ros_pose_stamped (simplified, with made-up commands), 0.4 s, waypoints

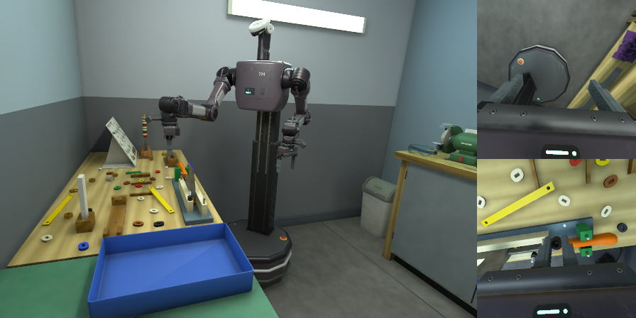R 655 -172 959, 0 0 -100, -75 -67 0, 16. L 222 241 850, 0 0 -100, 93 -36 0, 110. Base. Camera 1560 616 1252, -87 -43 -26, -45 89 5
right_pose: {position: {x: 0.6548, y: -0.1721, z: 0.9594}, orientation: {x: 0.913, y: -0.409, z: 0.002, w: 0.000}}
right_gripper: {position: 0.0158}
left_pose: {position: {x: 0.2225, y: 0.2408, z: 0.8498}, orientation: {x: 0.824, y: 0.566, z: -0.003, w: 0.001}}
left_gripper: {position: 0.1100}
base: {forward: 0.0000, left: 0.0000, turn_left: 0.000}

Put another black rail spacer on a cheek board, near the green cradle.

right_pose: {position: {x: 0.6545, y: -0.1720, z: 0.9598}, orientation: {x: 0.913, y: -0.409, z: 0.002, w: -0.001}}
right_gripper: {position: 0.0001}
left_pose: {position: {x: 0.2222, y: 0.2409, z: 0.8499}, orientation: {x: 0.824, y: 0.566, z: -0.002, w: 0.000}}
base: {forward: 0.0017, left: 0.0036, turn_left: 0.083}
